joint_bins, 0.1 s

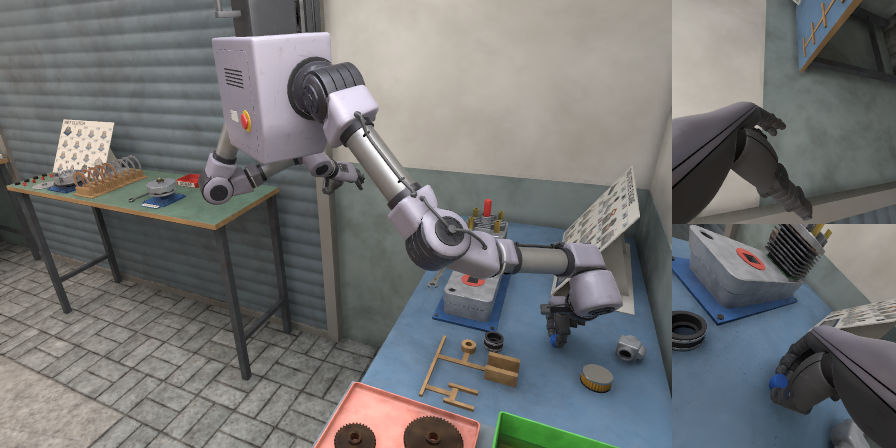R joints 6 45 64 85 -66 -82, 413 -532 31, 4 1 -100, 63 77 3, 16, tips 15 29 124, 22 62 125, 5 59 126, -11 40 59, -27 38 54. L joints -30 12 139 158 60 165, 344 282 170, 24 63 -74, -96 26 -8, 96, tips 15 12 123, 26 -105 124, 5 -106 125, -16 -106 122, -40 -102 103. Torso joints 542. Base. Camera -389 -987 707, 43 80 -42, 87 -50 -6

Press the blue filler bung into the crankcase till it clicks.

120 132 142 131 128 134 5 128 128 128 128 127 128 128 128 128 128 128 128 128 128 128 128 128 128 128 128 128 255 128 128 128 128 128 128 128 128 128 128 128 128 128 128 128 128 128 128 128
